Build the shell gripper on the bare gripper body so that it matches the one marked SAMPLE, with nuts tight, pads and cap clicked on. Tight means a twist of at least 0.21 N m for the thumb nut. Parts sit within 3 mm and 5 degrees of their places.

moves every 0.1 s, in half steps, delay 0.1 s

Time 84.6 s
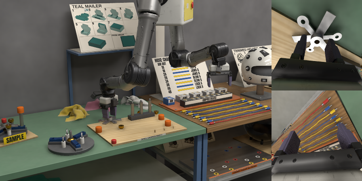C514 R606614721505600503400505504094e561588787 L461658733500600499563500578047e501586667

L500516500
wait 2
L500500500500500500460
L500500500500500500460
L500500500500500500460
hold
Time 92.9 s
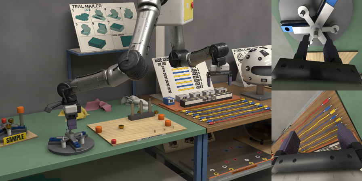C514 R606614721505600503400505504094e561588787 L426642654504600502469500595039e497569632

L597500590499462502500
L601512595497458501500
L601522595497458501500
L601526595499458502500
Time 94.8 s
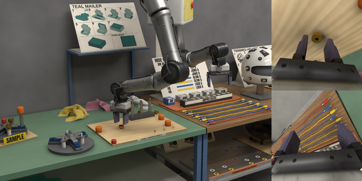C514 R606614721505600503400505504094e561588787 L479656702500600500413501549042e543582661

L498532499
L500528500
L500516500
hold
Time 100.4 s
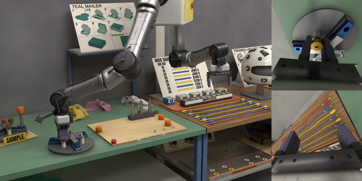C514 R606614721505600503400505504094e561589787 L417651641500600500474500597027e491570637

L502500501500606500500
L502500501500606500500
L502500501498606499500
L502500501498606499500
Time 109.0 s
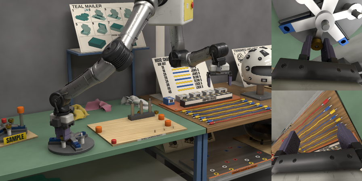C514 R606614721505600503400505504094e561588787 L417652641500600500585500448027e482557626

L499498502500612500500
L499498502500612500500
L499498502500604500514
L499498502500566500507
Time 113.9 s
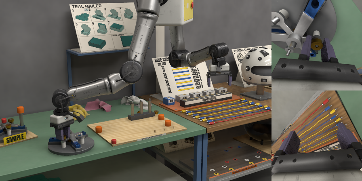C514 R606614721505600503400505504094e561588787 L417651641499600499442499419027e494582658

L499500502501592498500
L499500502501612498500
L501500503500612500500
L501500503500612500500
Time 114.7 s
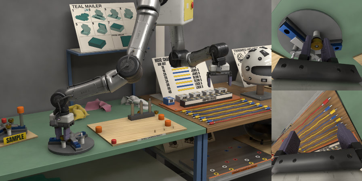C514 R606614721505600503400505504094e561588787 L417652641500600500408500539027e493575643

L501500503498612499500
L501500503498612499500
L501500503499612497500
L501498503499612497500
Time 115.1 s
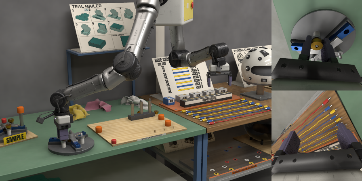C514 R606614721505600503400505504094e561588787 L417652641499600500466500594027e491570636

L502498501498612499500
L502498501500612500500
L502498501500612500500
L502498501498612499500
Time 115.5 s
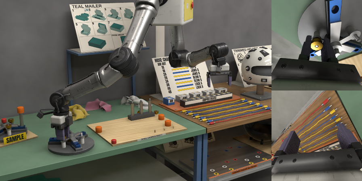C514 R606614721505600503400505504094e561588787 L417652641500600500546500589027e488565631

L502498501498612499500
L502498501500612500500
L502498501500612500500
L502498501500614500500
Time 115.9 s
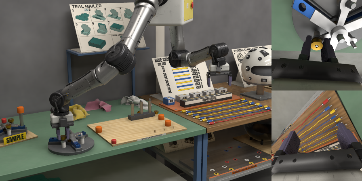C514 R606614721505600503400505504094e561588787 L417652641500600500596500528027e484561628

L502498501500614500500
L500498500500612500500
L500498500500612500500
L500498500500612500500
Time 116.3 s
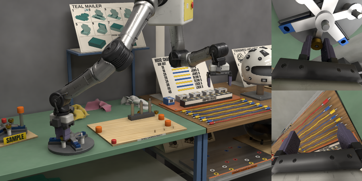C514 R606614721505600503400505504094e561588787 L417652641500600500585500448027e482557626

L500498500500612500500
L499498502500612500500
L499498502500604500515
L499498502500566500507
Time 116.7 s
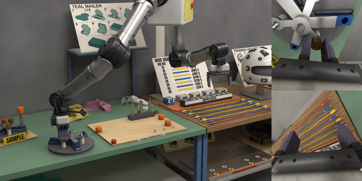C514 R606614721505600503400505504094e561588787 L417652641500600500520500402027e479554625

L499498502500526500500
L500498500
L501500498498492499500
L503500499500454500500
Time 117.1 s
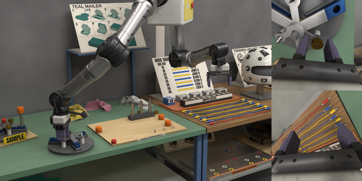C514 R606614721505600503400505504094e561588787 L417651641500600500490500401040e478553625

L500500500500412500500
L500500500500392500500
L499500502500388500500
L502500501500388500500
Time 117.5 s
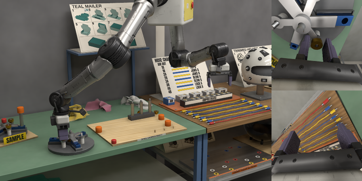C514 R606614721505600503400505504094e561588787 L417651641500600500542500409034e479555625

L501500498500388500500
L500500500500388500500
L500502500500388500500
L500500500500388500500
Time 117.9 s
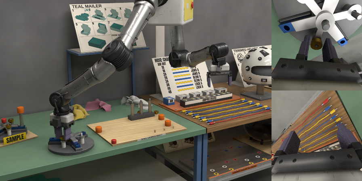C514 R606614721505600503400505504094e561588787 L417651641500600500595500469034e482558626

L500500500498388499500
L499500502498388499500
L500500500500388500500
L501500498499388502500
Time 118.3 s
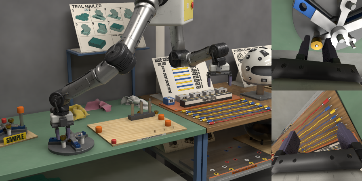C514 R606614721505600503400505504094e561588787 L417651641500600500588500548034e485562629

L500500500499388502500
L499502502500388500500
L499500502500388500500
L500500500500388500500
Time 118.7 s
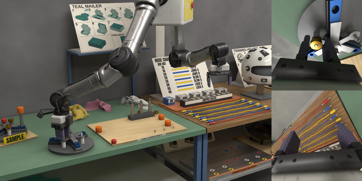C514 R606614721505600503400505504094e561588787 L417652641500600500524500597034e488566632

L500500500500388500500
L500500500500388500500
L500500500499388502500
L500500500499388502500
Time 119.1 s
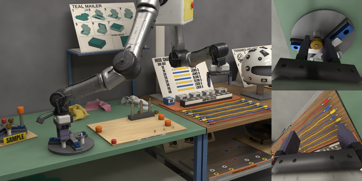C514 R606614721505600503400505504094e561588787 L417651641500600500445500584034e491571637

L500502500500388500500
L500500500500388500500
L500500500500388500500
L500500500500388500500e504518535
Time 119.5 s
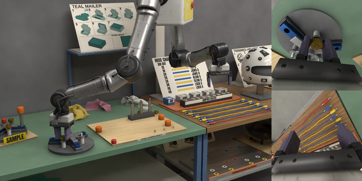C514 R606614721505600503400505504094e561588787 L417651641500600500401500517034e493576645

L499500502500388500500
L499500502498388499500
L502502501498396499500
L502502501499434502500
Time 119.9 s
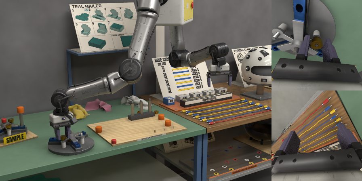C514 R606614721505600503400505504094e561588787 L417651641500600500421500439034e494580653

L500500500499476502500
hold
L498498499500500500486
hold
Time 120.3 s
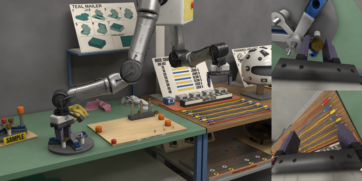C514 R606614721505600503400505504094e561588787 L417652641500600500442500419034e494581657

hold
hold
hold
hold
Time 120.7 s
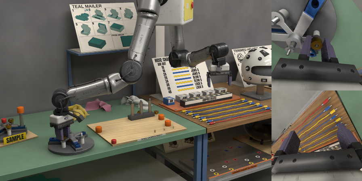C514 R606614721505600503400505504094e561588787 L417651641500600500442500419027e494581657

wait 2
L502500501500546500490
L500500500500592500500
L500500500500612500500e500480451
L501500503498612499500
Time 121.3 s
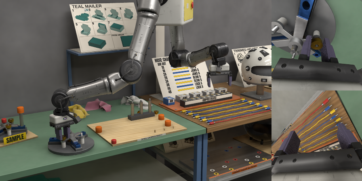C514 R606614721505600503400505504094e561588787 L417651641500600500419500441027e494580653

L501500503498612499500
L501500503500614500500
L501500503501612498500
L501500503501612498500
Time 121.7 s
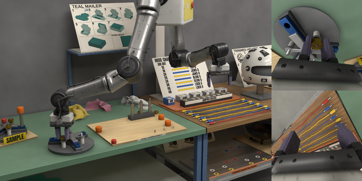C514 R606614721505600503400505504094e561588787 L417651641500600499402500519027e493575644

L501500503501612498500
L501500503501612498500
L501500503500612500500
L501500503498612499500
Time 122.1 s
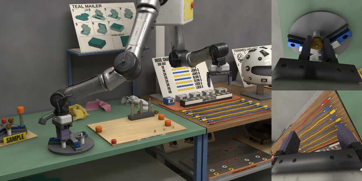C514 R606614721505600503400505504094e561588787 L417652641500600500447500585027e491571637

L501500503498612499500
L501500503498612499500
L501500503498612499500
L501500503500612500500
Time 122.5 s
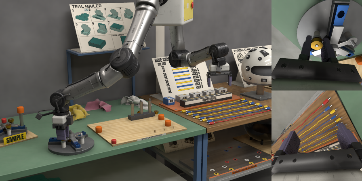C514 R606614721505600503400505504094e561588787 L417652641500600500526500596027e488566632

L501500503500612500500
L501500503498612499500
L501498503498612499500
L501498503500612500500
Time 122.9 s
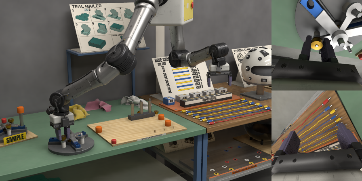C514 R606614721505600503400505504094e561588787 L417652641500600500589500546027e485561629

L501498503500612500500
L501498503500614500500
L501498503501612498500
L501498503501612498500
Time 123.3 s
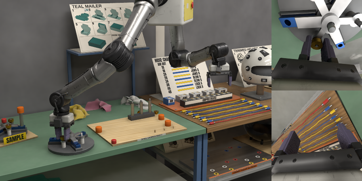C514 R606614721505600503400505504094e561588787 L417652641500600500594500466027e482558626

L501498503500612500500
L501498503500612500500
L501498503500612500500
L501498503498606499515
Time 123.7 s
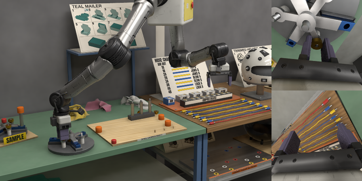C514 R606614721505600503400505504094e561588787 L417652641500600500540500408027e479555625

L501498503498568499508
hold
hold
hold
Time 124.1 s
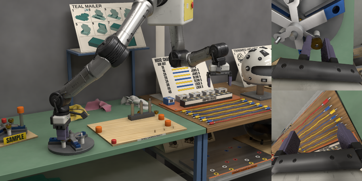C514 R606614721505600503400505504094e561588787 L417652641500600500490500400027e478553625

L499498497500500500500
L499500497500492500500
L498500499500454500500
L499500502500414500500
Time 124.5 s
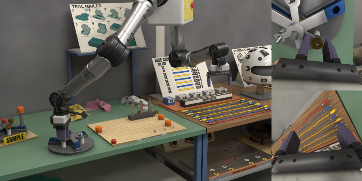C514 R606614721505600503400505504094e561588787 L417651641500600500492500400035e478553624

L500500500500394500500
L500500500500392500500
L500500500500390500500
L500500500500390500500
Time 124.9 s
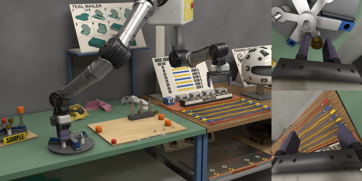C514 R606614721505600503400505504094e561588787 L417651641500600500558500419035e480555625

L500500500500390500500
L500500500500390500500
L500500500499390502500
L500500500499390502500
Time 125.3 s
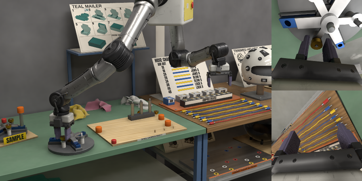C514 R606614721505600503400505504094e561588787 L417651641500600500599500485035e482558627

L502500501500390500500
L500500500500390500500
L500502500500392500500
L500500500500390500500
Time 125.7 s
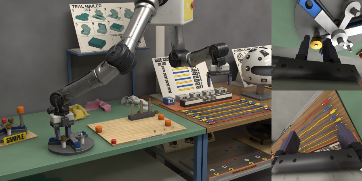C514 R606614721505600503400505504094e561588787 L417651641500600500579500561035e486562629

L500500500500390500500
L500500500500390500500
L500500500500390500500
L500500500500390500500
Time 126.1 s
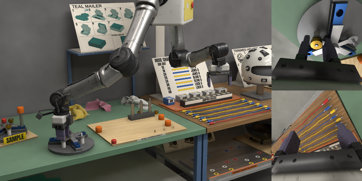C514 R606614721505600503400505504094e561588787 L417651641500600500511500599035e489566633

L500500500500390500500
L500502500500392500500
L499500502500392500500
L500500500500390500500
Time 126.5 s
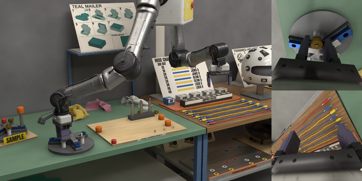C514 R606614721505600503400505504094e561588787 L417651641500600500436500577035e491571638

L500500500499390502500
L500500500497390501500
L499500502498390499500e505520534
L499500502500398500500
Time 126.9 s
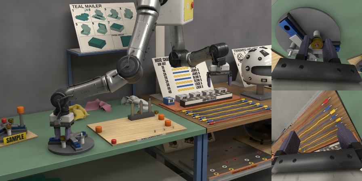C514 R606614721505600503400505504094e561588787 L417651641500600500400500507035e493576645

L500500500500436500500
L500500500500476500500
hold
L500500500499500502485
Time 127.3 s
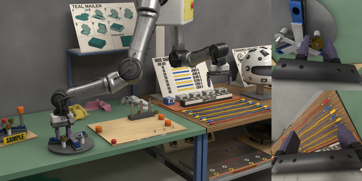C514 R606614721505600503400505504094e561589787 L417652641500600500409500459035e494578650

L500500500
hold
hold
hold
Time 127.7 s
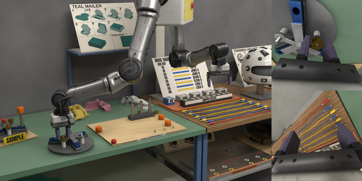C514 R606614721505600503400505504094e561589787 L417652641500600499409499459029e494579650

hold
L502500501501508498500
L500500500501546498500
L500500500500586500490
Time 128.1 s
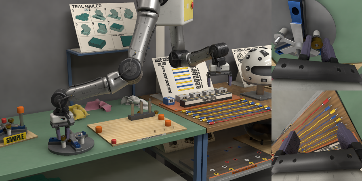C514 R606614721505600503400505504094e561589787 L417651641500600500408500460027e494578649

L500500500500604500500
L500500500500610500500
L500500500500610500500
L500500500500610500500
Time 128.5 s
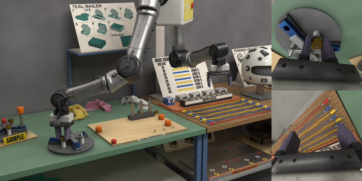C514 R606614721505600503400505504094e561589787 L417652641500600500404500529027e493575643

L500500500500610500500
L500500500500610500500
L499500502498610499500
L499500502498610499500
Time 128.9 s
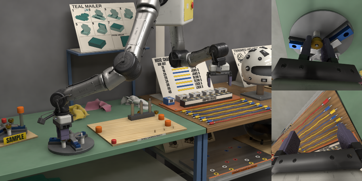C514 R606614721505600503400505504094e561589787 L417652641500600500455500589027e491570636

L499500502500610500500
L499500502500610500500
L499500502500610500500
L499498502500610500500
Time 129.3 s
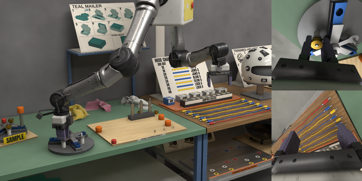C514 R606614721505600503400505504094e561589787 L417652641500600500533500595027e488565631

L499498502500608500500
L499498502498610499500
L501498503498610499500
L501498503500610500500
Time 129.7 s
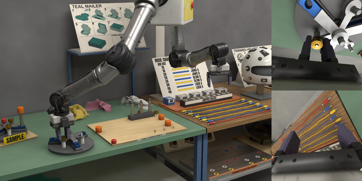C514 R606614721505600503400505504094e561589787 L417652641500600500591500542027e485561628

L501498503500610500500
L501498503500610500500
L501498503501610498500
L500498500501604498500
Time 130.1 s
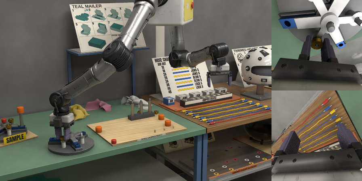C514 R606614721505600503400505504094e561589787 L417652641500600499593500464027e482558626

L500498500500568500500
hold
hold
L498498499500504500500
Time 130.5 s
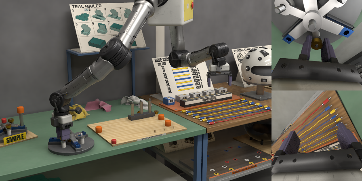C514 R606614721505600503400505504094e561589787 L417652641500600500566500425027e480556625

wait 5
L497496498
hold
hold
L497496498500530500500
L497496498500556500500
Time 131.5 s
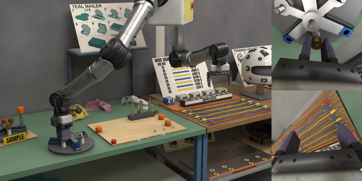C514 R606614722505600503400505504094e561589787 L417652641500600500565500424027e480556625

L497496501500546500500
hold
hold
hold
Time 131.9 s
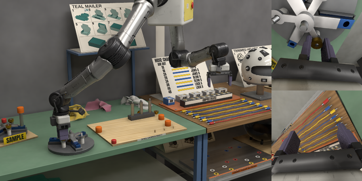C514 R606614721505600503400505504094e561589787 L417652641500600500543500410027e479555625

hold
hold
L501496503
hold
hold
L501496503500500500515
L501496503500500500508
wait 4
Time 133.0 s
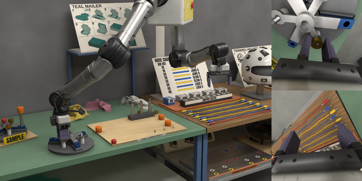C514 R606614721505600503400505504094e561589787 L417651641500600500543500410034e479555625

L503498499
L502484501
L501466503
L508442510501504498500
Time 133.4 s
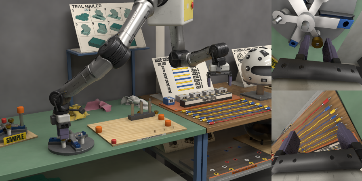C514 R606614722505600503400505504094e561589787 L417650641500600500543500410035e480554624

L519426526502510497508
L541428560502520492500
L561446592505530489500
L574464609506536487500
